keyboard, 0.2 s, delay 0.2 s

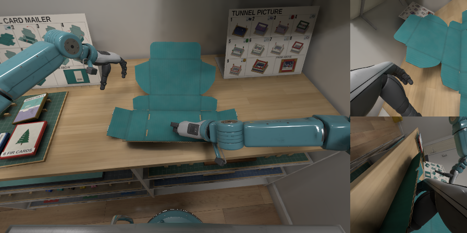R 50 521 308, 6 85 53, -98 -6 19, 79, tips 13 -2 124, 18 94 125, 4 92 125. L -233 418 497, 0 100 6, -59 5 -81, 89, tips 13 31 114, 21 -67 125, 4 -80 125. Base. Head 0 54. Camera 536, 0 81 58, 100 0 0

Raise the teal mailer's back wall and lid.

R> x3 L> d6 f8 s27 k3 q7 j1 z7 thumb 1 0 1 index 0 -13 -1 middle 0 -10 0
